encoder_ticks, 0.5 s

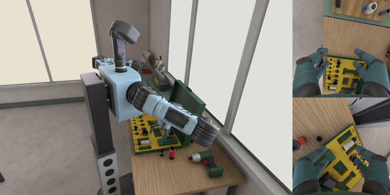R joints 62 61 -94 137 -98 70 122, 221 -116 146, -32 27 -91, -58 71 41, 68, tips 18 -42 131, 19 42 131, -19 42 131, -19 -41 131. L joints 80 103 -86 123 88 -83 -169, 333 429 236, 1 0 -100, 99 -17 1, 61, tips 18 39 131, 19 -39 131, -19 -39 131, -19 39 131. Torso joints 778. Base. Camera -221 -790 812, 42 79 -45, 88 -48 -1
2749,2744,979,3602,938,2845,3439,68,18,-42,131,19,42,131,-19,42,131,-19,-41,131,2955,3217,1065,3451,3052,1105,126,61,18,39,131,19,-39,131,-19,-39,131,-19,39,131,778,0,0,2048

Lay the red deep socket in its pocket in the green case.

2790,2797,997,3320,1231,3004,3564,68,18,-42,131,19,42,131,-19,42,131,-19,-41,131,2955,3215,1065,3450,3051,1104,127,62,18,39,131,19,-39,131,-19,-39,131,-19,39,131,778,0,0,2048
